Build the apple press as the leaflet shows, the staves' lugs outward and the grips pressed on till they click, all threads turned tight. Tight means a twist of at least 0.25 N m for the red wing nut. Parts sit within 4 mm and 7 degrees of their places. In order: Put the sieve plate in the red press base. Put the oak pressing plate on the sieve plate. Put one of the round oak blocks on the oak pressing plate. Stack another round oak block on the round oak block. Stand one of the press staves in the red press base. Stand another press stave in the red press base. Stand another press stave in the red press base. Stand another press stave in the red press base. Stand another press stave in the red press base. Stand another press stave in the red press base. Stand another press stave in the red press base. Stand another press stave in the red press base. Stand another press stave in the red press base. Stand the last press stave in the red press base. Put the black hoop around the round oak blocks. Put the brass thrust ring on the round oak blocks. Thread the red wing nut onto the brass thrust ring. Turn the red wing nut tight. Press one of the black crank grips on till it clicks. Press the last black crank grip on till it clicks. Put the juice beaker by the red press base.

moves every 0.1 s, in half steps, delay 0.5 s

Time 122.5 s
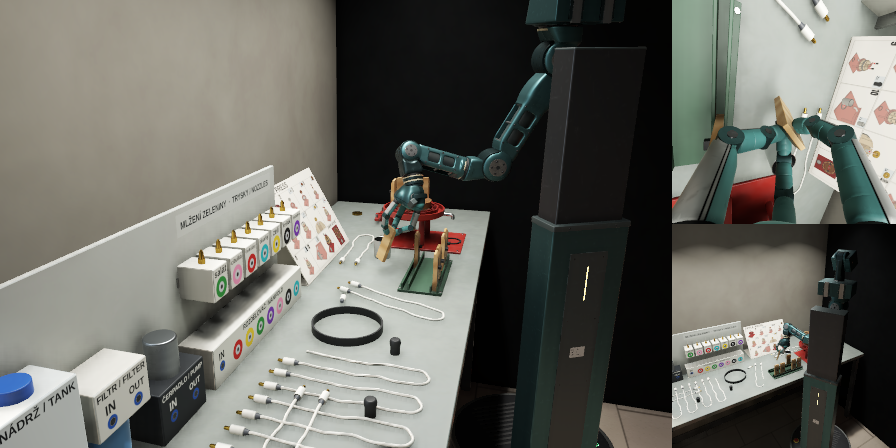C517 R538627656454589499420460545006t500493647i517510652m494504650e615578666

R481454569538424492500
R491448570536428488500
R501446572531430485500
R509448572529430481500
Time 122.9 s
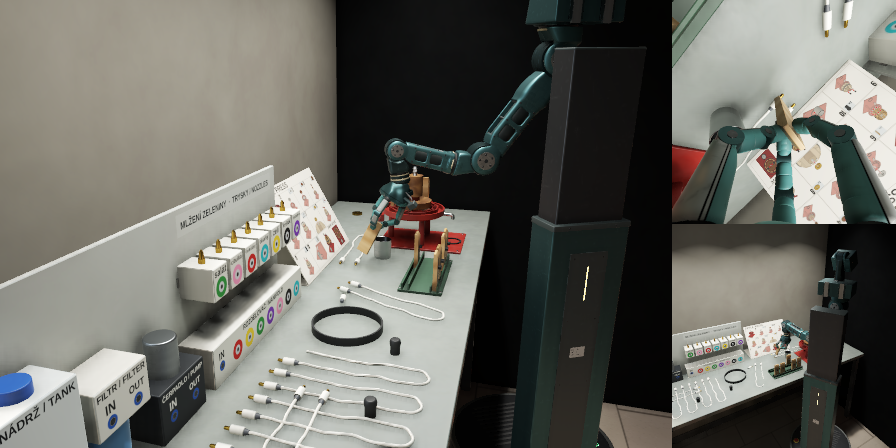C517 R528624669449586495415449487006t500493647i517510652m494504650e608573668

R519452573527430477500
R527456573523430475500
R531458573521428475500
R535462570517426475500
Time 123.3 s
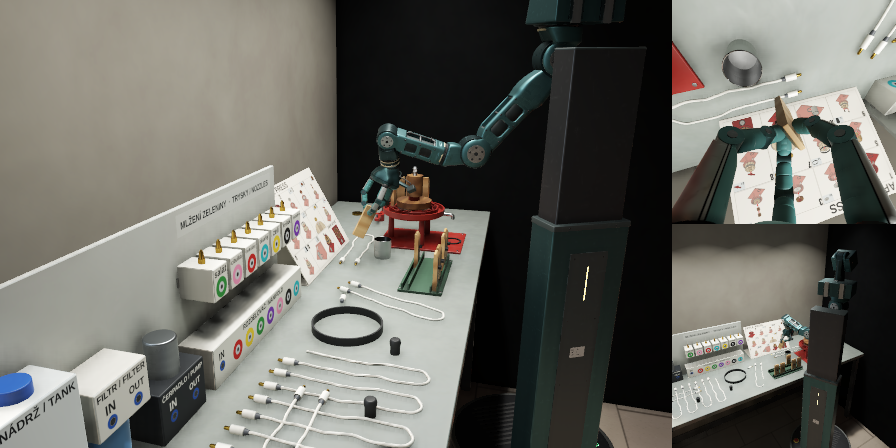C517 R525614684459591492433464435006t500493647i517510652m494504650e602568672

R537468568515422477500
R537472566511420479500
R537478562509416480500
R535480556507414480500
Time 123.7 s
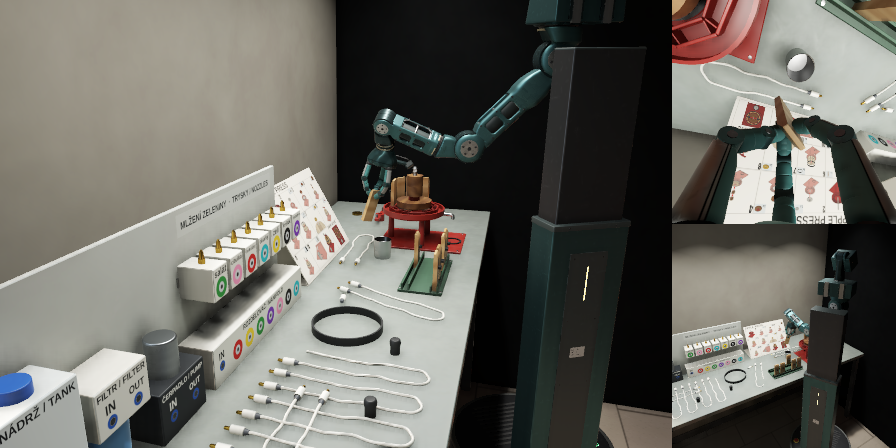C517 R531605699479597492470486406006t500493647i517510652m494504650e600566677

R530488547505412482500
R526496535501418486500
R517508519502446492500
R506514508
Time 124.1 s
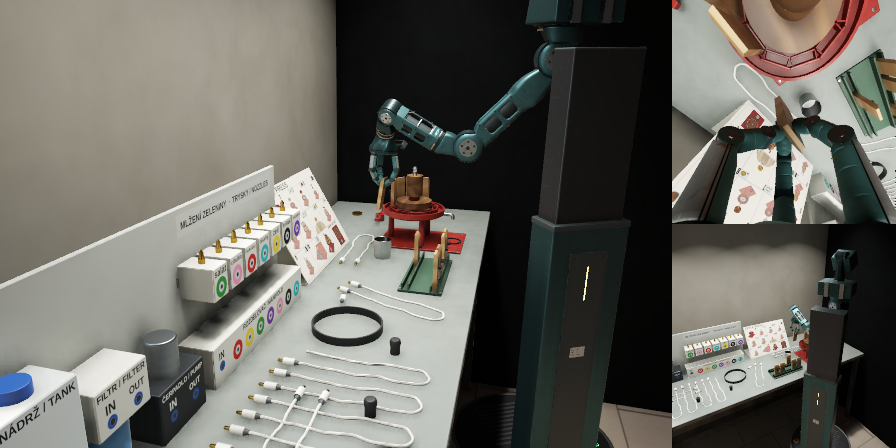C517 R538599713498600494524495403006t500493647i517510652m494504650e602567682

R502514500
R500510498
R500506500
hold
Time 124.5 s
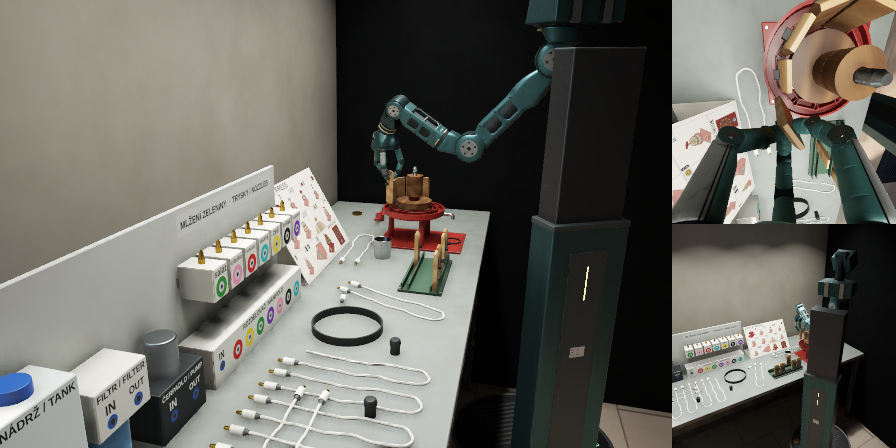C517 R544598720510599499569492428006t500493647i517510652m494504650e605568687

hold
hold
R508500502500498498500
R516502503
